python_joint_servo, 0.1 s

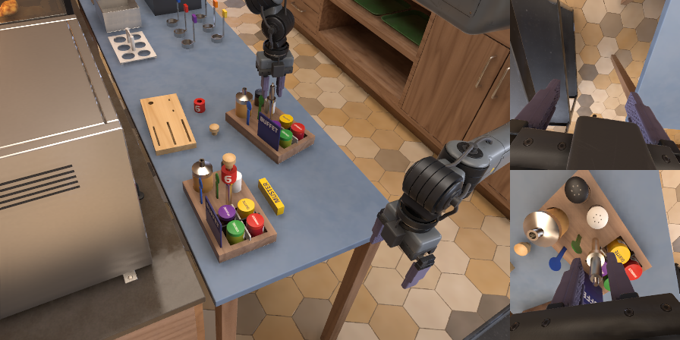R joints 53 71 -104 123 -51 -35 51, 231 -319 144, 0 0 -100, -99 17 0, 33. L joints -29 -5 10 129 4 -99 -15, 255 298 179, 0 0 -100, 0 -100 0, 94. Torso joints 628. Base. Camera 698 591 851, -30 -64 -71, -92 38 5
right.servo_j([0.924, 1.237, -1.816, 2.153, -0.892, -0.611, 0.896])
right.gripper.move(0.033)
left.servo_j([-0.511, -0.091, 0.182, 2.250, 0.063, -1.732, -0.265])
left.gripper.move(0.094)
torso.move(0.628)
base.move(0.000, 0.000, 0.000)

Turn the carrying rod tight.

right.servo_j([0.938, 1.234, -1.831, 2.153, -0.890, -0.610, 0.429])
